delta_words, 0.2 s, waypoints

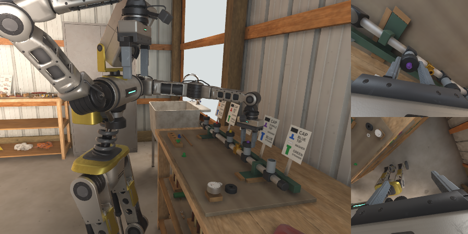R -101 31 620, 0 100 0, -20 0 -98, 110. L 345 362 1020, 0 100 0, -60 0 80, 45. Base. Camera 499, 1 23 97, 100 -2 0

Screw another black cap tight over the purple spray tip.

R right 1 L down 3 cw 25 close 8 B500500500
